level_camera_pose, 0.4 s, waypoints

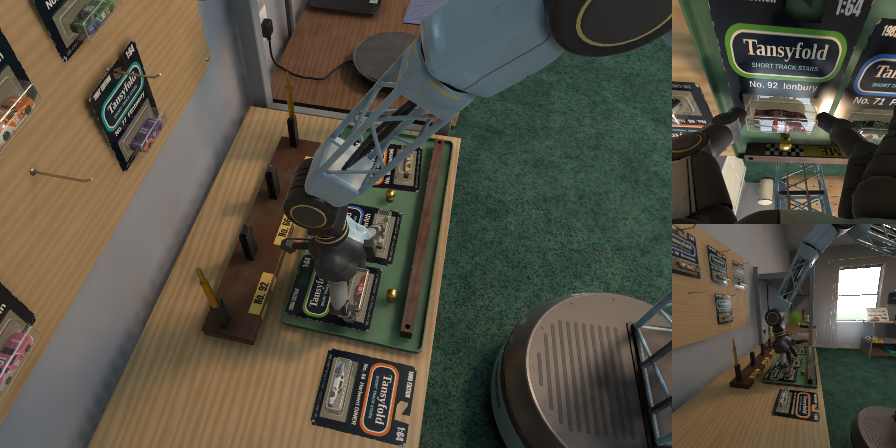R 19 875 467, 22 97 -3, 22 -1 98, 86, tips 0 -58 176, 30 126 156, 0 51 178, -30 126 155. Base. Camera 1700, -2 82 57, 100 2 0
R505719367522597497522499598086t500500500i500500500m500500500r500500500 B500500500

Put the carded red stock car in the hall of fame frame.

R494700366478597508522497597071t500508500m500490499r500501499
